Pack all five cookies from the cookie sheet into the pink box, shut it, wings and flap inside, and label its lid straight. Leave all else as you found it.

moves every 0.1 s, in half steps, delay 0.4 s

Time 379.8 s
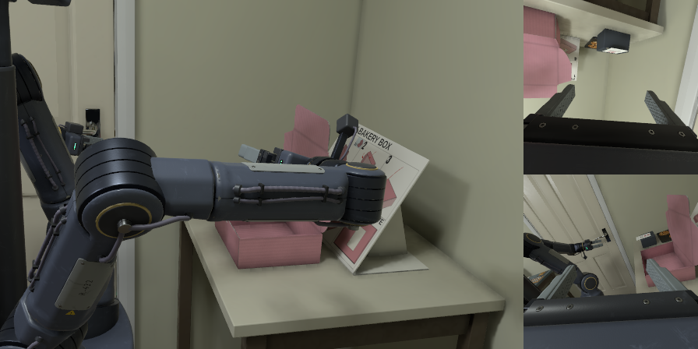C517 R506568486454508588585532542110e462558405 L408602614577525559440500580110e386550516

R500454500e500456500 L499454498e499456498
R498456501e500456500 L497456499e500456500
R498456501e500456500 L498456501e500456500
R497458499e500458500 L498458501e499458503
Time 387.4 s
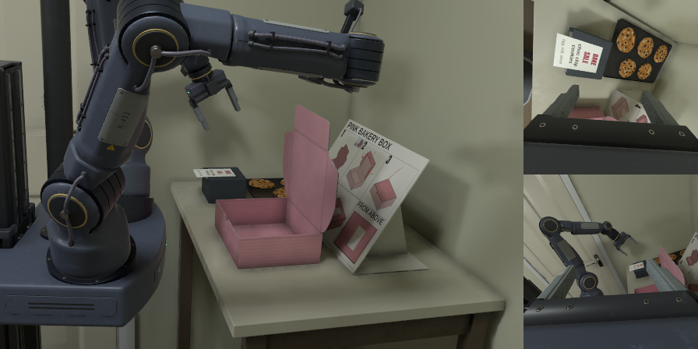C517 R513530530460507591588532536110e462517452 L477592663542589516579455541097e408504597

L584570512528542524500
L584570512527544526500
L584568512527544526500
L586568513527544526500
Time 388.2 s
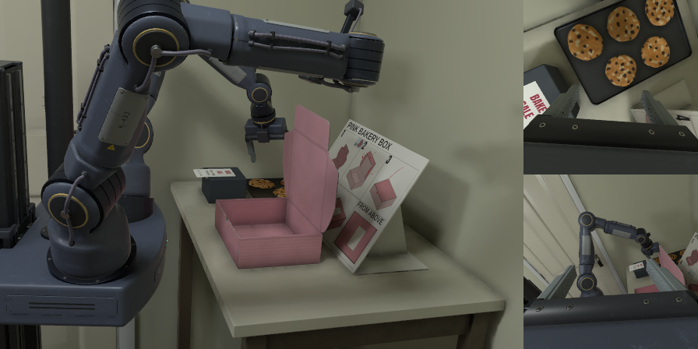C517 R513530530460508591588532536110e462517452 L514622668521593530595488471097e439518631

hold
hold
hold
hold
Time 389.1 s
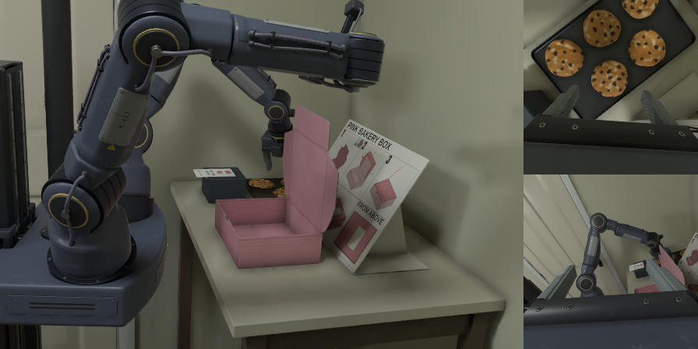C517 R513530530460508591588532536110e462517452 L523629670518591536590500456097e453526634

L507532517
L511550526e528538524
L514558530e531546527
L513560527
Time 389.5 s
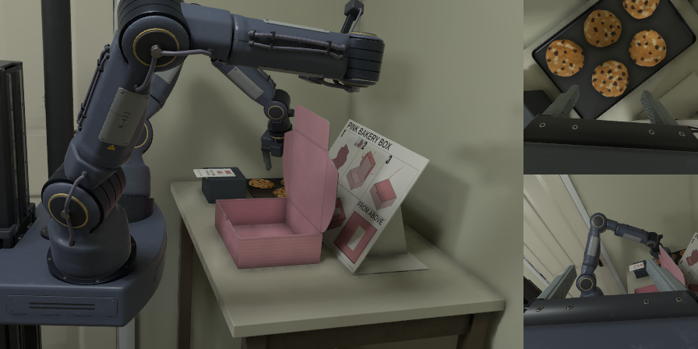C517 R513530530460508591588532536110e462517452 L523629670518591536590500456097e453526634

L510552519
L505540512
L502528505
L498514499
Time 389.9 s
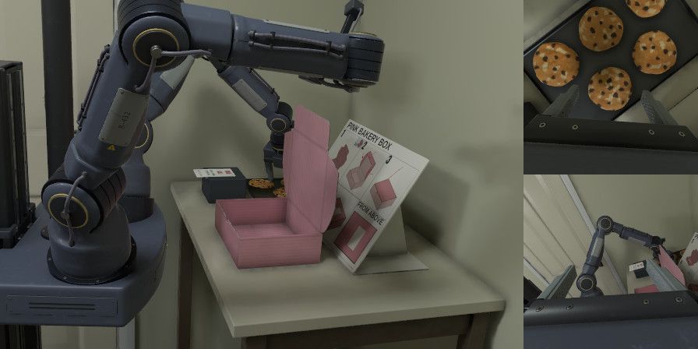C517 R513530530460508591588533536110e462517452 L525640676517592536590500456097e458533638

L499504497
hold
hold
L498502499500500500497
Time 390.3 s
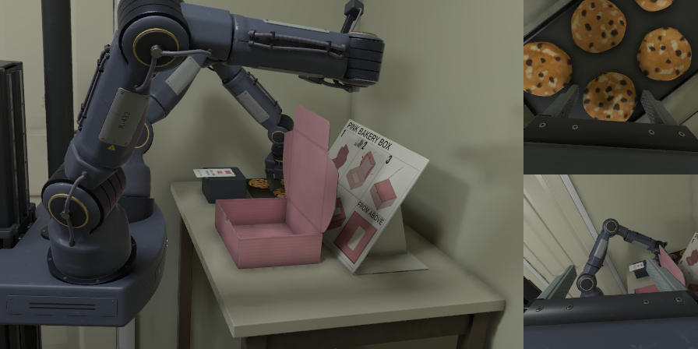C517 R513530530460508591588532536110e462517452 L527648678518591536590500456097e462539641

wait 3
L498502499500500500497
hold
L498502499500500500497
hold
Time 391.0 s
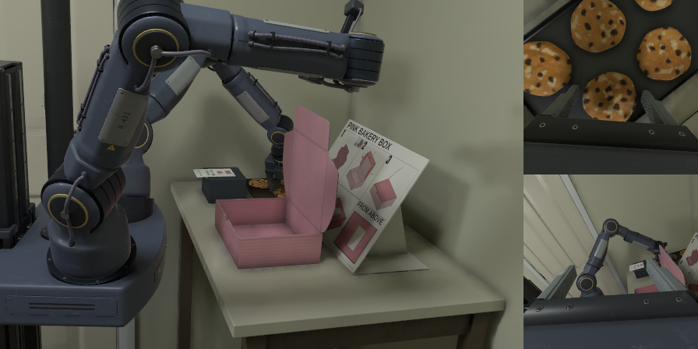C517 R513530530460507591588532536110e462517452 L527648678518591537590500456095e463539641

L496502498500500500497
hold
L496502498500500500497
hold
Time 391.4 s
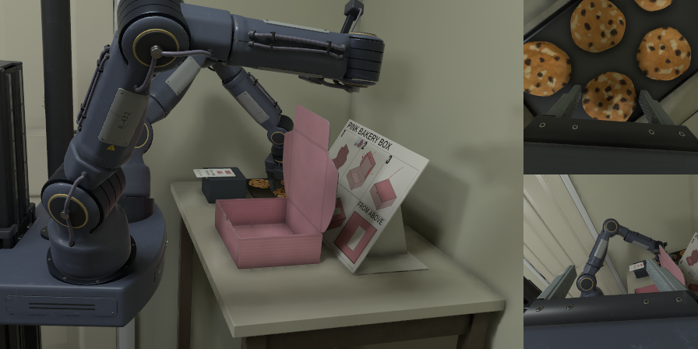C517 R513530530460507591588532536110e462517452 L527648678518591537590500456090e463539641

L498502499499500502497
hold
L489482492
L470448480500500500500
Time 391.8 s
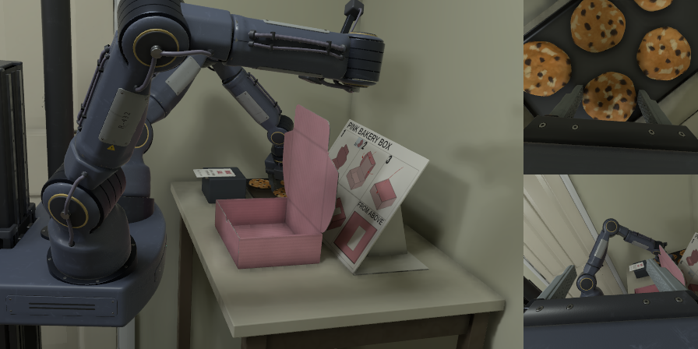C517 R513530530460507591588532536110e462517452 L527648678518591537590500456084e463539640

L454420467
L445414455
L442428442500508500500
L439446427499522502500
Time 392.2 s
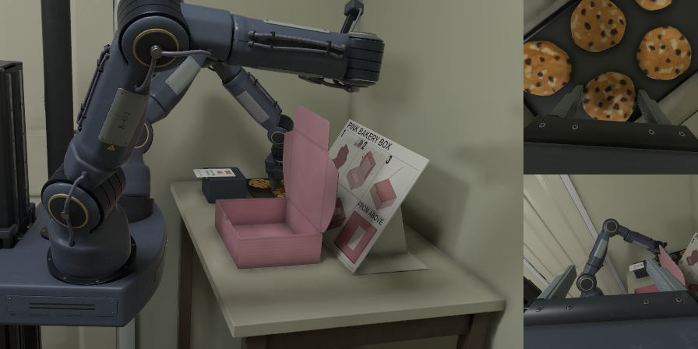C517 R513530530460508591588533536110e462517452 L526647677518591536590500456084e462538640

L435466414499532502500
L434482402499538502500
L440492394499540502500
L452494389497542501500
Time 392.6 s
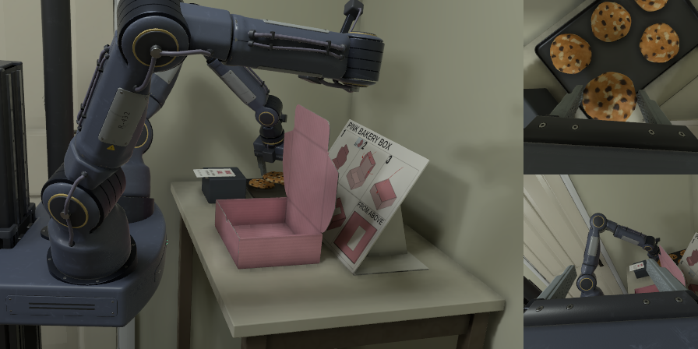C517 R513529530460507591588532536110e462517452 L516632669519591536589500454084e450524633

L467494383497542501500
L484494381499542502500
L502494379499540502500
L517494382499540502500e513502500
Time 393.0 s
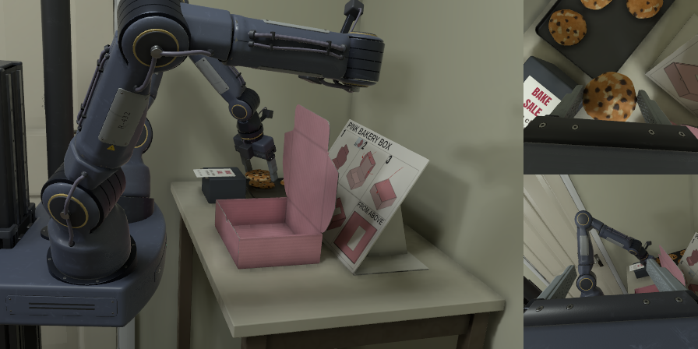C517 R513529530460507591588532536110e462517452 L504627650526591531575501434084e437514625

L526494382499540502500
L530492383497538501500
L533492382497538501500
L531492385499538502500
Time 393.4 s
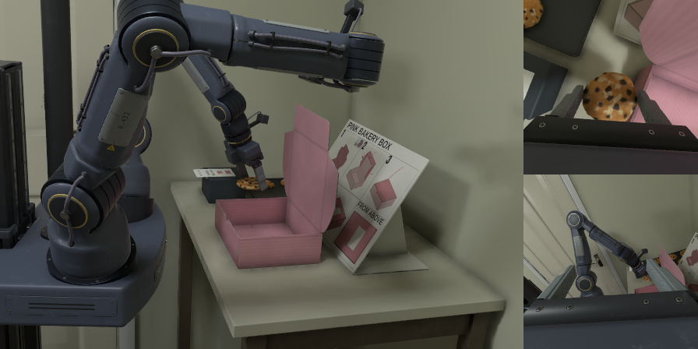C517 R513530530460507591588532536110e462517452 L500626626533592521552501415084e432511620

L534500389499538502500
L537514395498536499500
L540538415498528499500
L540560442e602548490
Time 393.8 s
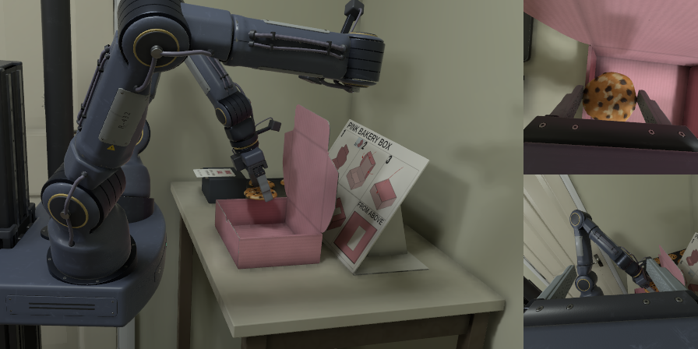C517 R513530530460507591588532536110e462517452 L507625601537592511527500404084e439513621

L540576467498504499500
L537582481
L526574489
L513554498500500500500
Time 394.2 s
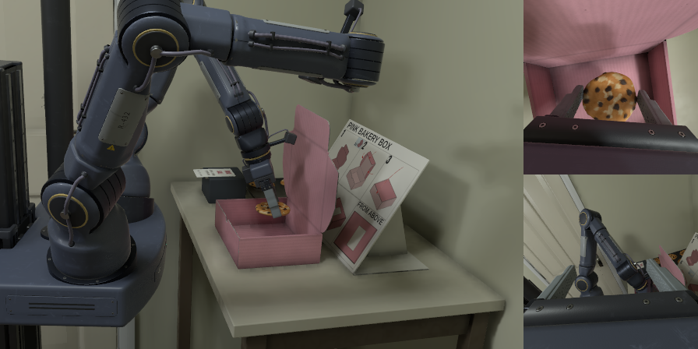C517 R513530530460507591588532536110e462517452 L515628580538593501502500400084e455517619

L504528502
L499510502
hold
hold
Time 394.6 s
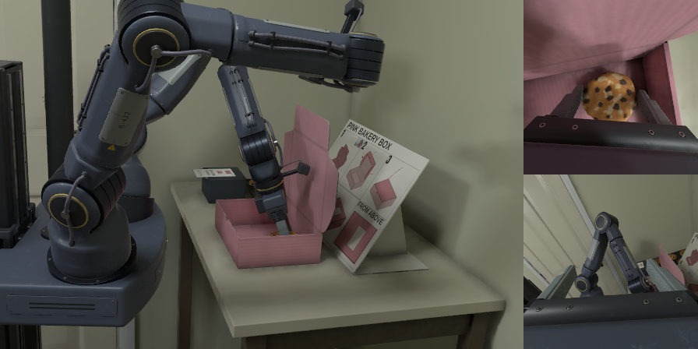C517 R513530530460507591588532536110e462517452 L523644575538593500500500400084e474529616

L497498501500500500513
hold
hold
hold
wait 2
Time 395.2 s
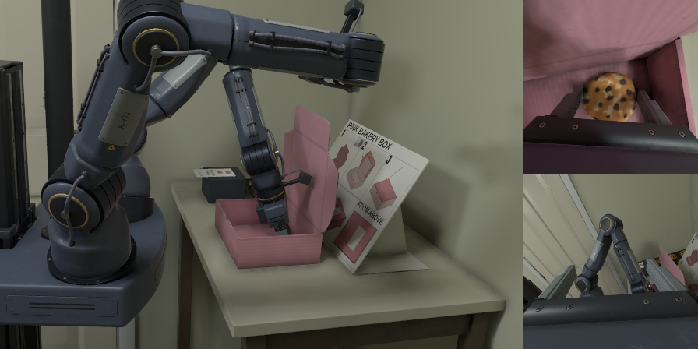C517 R513530530460507591588532536110e462517452 L523648575537593500500500400084e477532616

L497492501
L483456507
L466418514
L455398521
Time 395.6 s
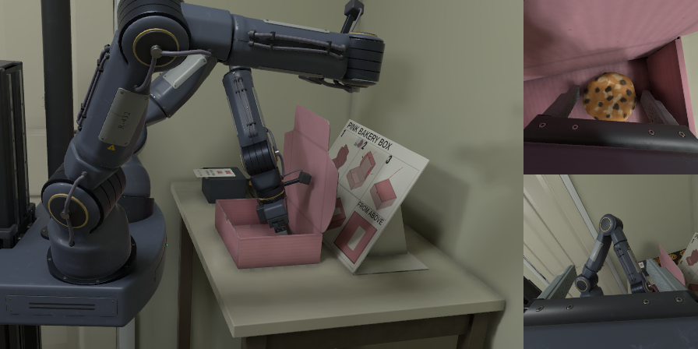C517 R513530530460507591588532536110e462517452 L523648575537593500500500400097e477532616

L455402535500498500500
L461426565500484500500
L469456594500470500500
L475482611501464498500
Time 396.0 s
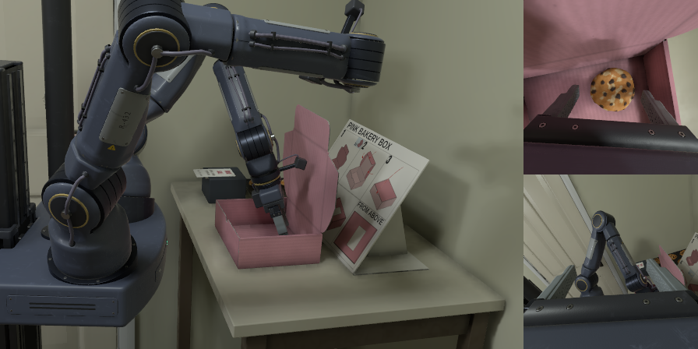C517 R513530530460507591588532536110e462517452 L519637577538593500500500400097e469525617

L477496617503464499500
L478502619503464499500
L480502620501464498500
L483502618501466498500
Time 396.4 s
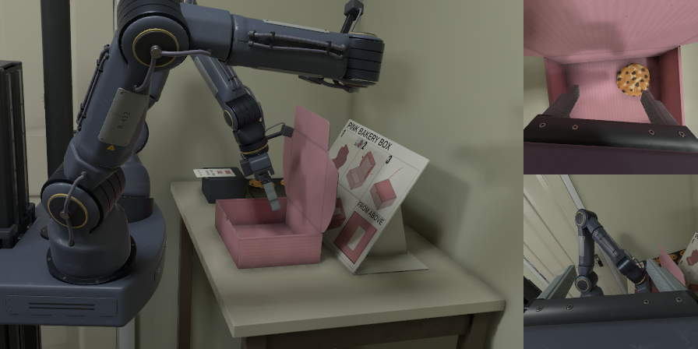C517 R513530530460507591588532536110e462517452 L512624592538592505514500401097e446514620

L486504617503466499500
L487504620503464499500
L488504618501464498500e497510519
L490504621501464498500
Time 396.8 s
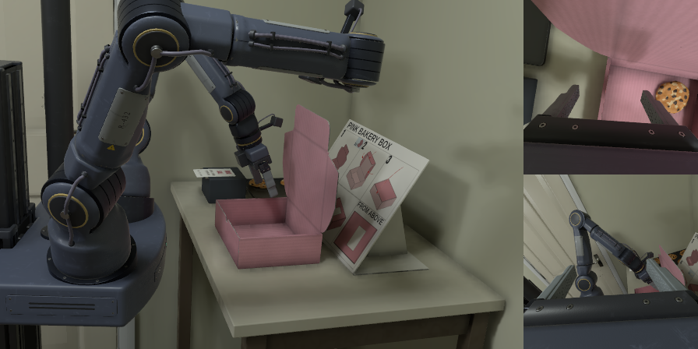C517 R513530530460507591588532536110e462517452 L508624616536592515539500408097e436512621

L492506618503464499500
L497506618503464499500
L497506618501464498500
L497506621501464498500
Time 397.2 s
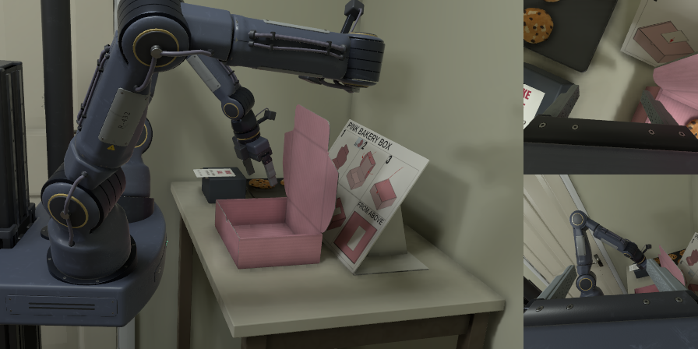C517 R513530530460507591588532536110e462517452 L505626641532592524561500420097e434513623

L497506621503464499500
L497506618503464499500
L497506609502466496500e521536538
L496502568501480498500
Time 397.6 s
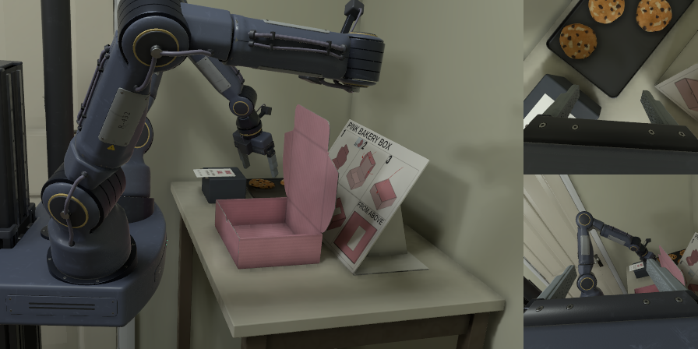C517 R513530530460507591588532536110e462517452 L504627665525591532579500439097e437516629

hold
L500496500
hold
L500500500
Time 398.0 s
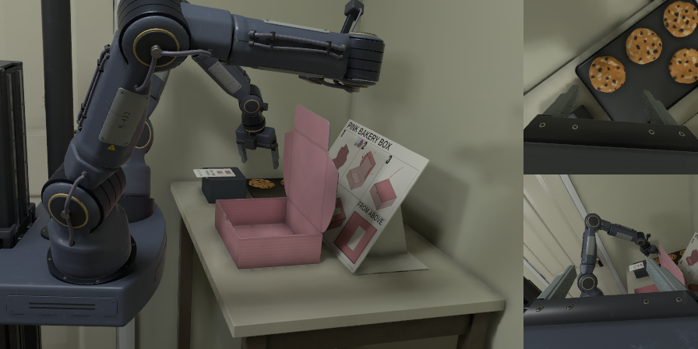C517 R513530530460508591588533536110e462517452 L503629689517591538592500460097e442523636

L503514506501498498500
L506532514
L510550523502498501500
L513558532502498501500
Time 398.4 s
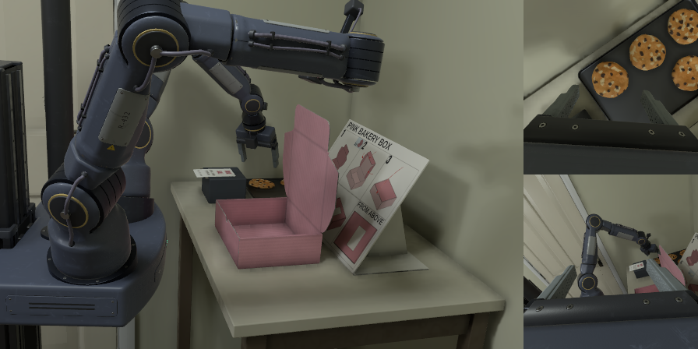C517 R513530530460508591588532536110e462517452 L504629690517591538592500460097e442524637

L512560529
L508552523501498498500
L503538511
L501528503
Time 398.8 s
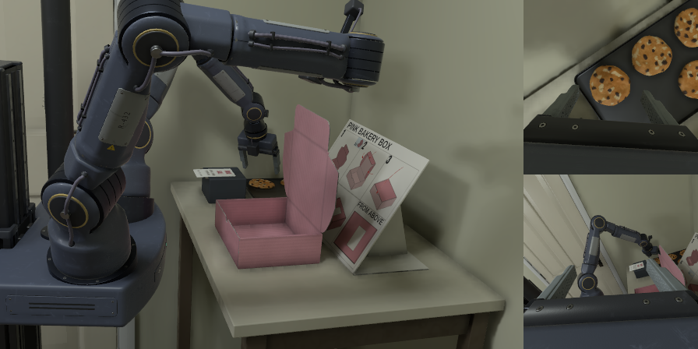C517 R513530530460508591588532536110e462517452 L505637694516591539592500462097e446528640

L498514499
hold
L499500497500500500500
hold
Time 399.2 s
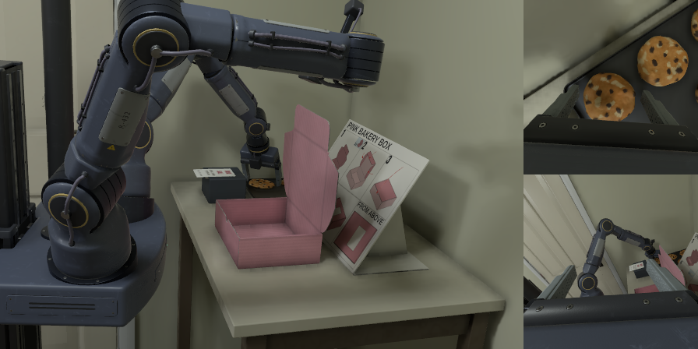C517 R513530530460508591588532536110e462517452 L507647698516590540593500462097e453536645

hold
L498502499500500500497
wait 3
L498502499500500500497
hold
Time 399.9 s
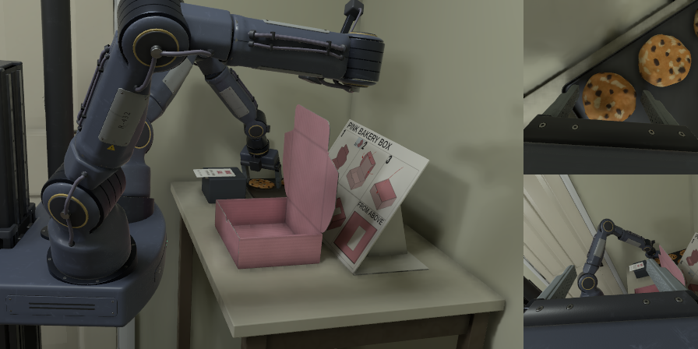C517 R513530530460508591588532536110e462517452 L507648698516590540593500463097e454537645

L499502497500500500497
hold
L498502499500500500497
hold
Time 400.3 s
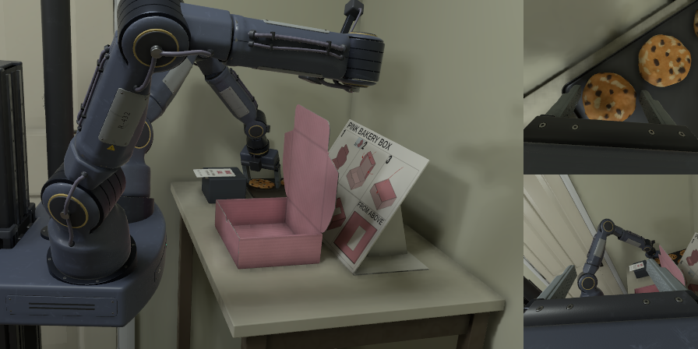C517 R513530530460507591588532536110e462517452 L507648698516590540593500463091e454537645

L496502498500500500497
hold
L496502498499500502497
hold
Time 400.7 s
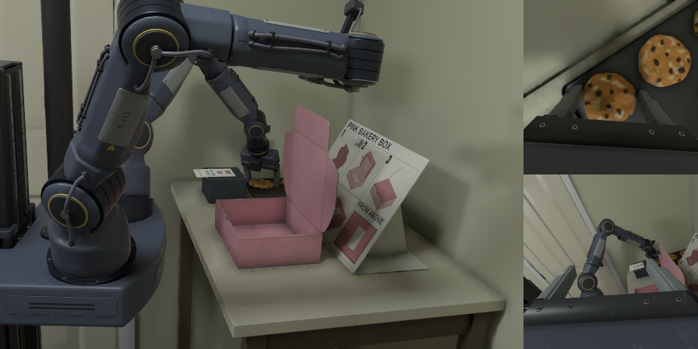C517 R513530530460507591588532536110e462517452 L507648698516590540593500463086e454537645

L496496495
L491468482
L486436466
L484418453e457440466
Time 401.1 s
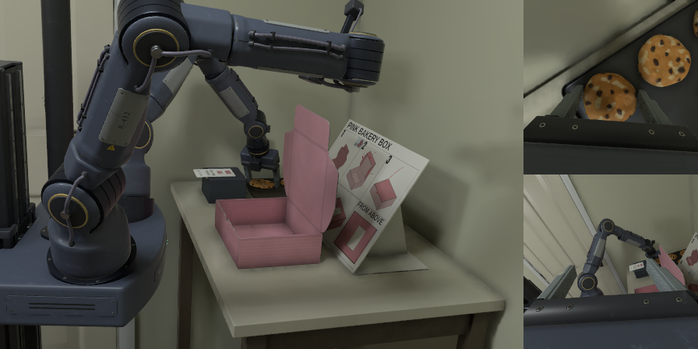C517 R513530530460507591588532536110e462517452 L507648698516590540593500463083e454537645

L485420442500502500500
L487434425500512500500
L491454409497522501500
L492474394497530501500
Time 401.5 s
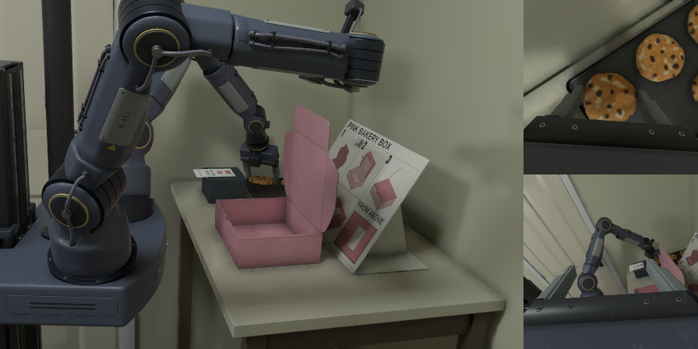C517 R513530530460508591588533536110e462517452 L506642695516590540593500463083e451532642

L495488389499532502500
L498496388499532502500
L499496386497532501500
L500496389497532501500
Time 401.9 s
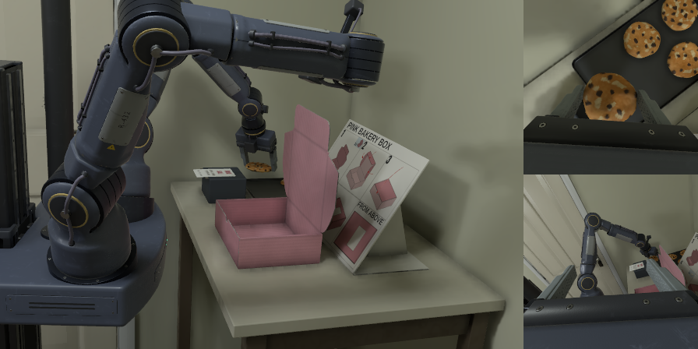C517 R513530530460507591588532536110e462517452 L504629680519590538590500455083e442521633

L501494387499532502500
L502494384498534504500
L504494389496532503500
L507494388497532501500
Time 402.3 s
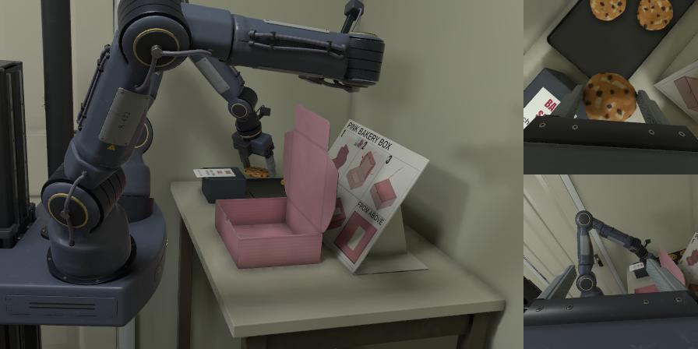C517 R513530530460507591588532536110e462517452 L504627657526591532577501436083e438515626

L508492387497532501500e503498495
L507490388499532502500
L509492389499534502500
L516506396497532501500
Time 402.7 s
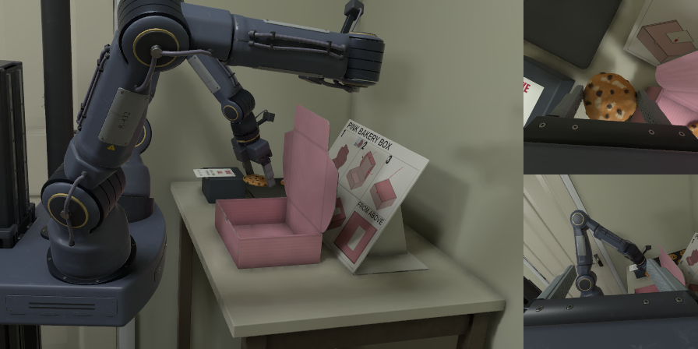C517 R513530530460507591588532536110e462517452 L505626634531592525560501420083e436512622

L522528407496530503500
L527554444499520502500
L528572476
L527578501
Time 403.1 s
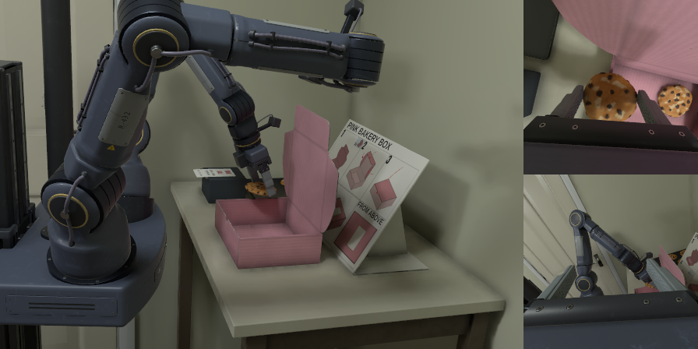C517 R513530530460507591588532536110e462517452 L507624611535592517540501408083e438512620

L524574506e576552515
L515560506
L505538503
L499518502
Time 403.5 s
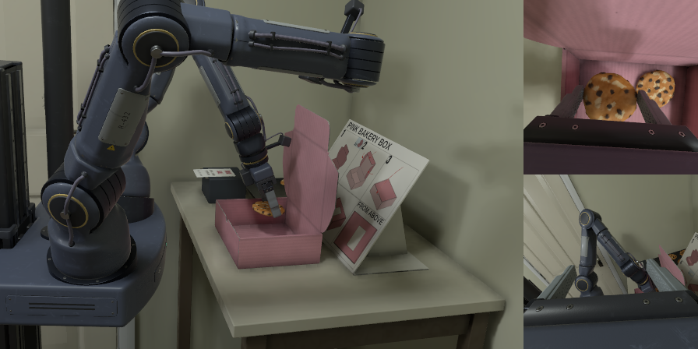C517 R513530530460507591588532536110e462517452 L513635598536593511526501403083e454518621

hold
L499498502
hold
hold
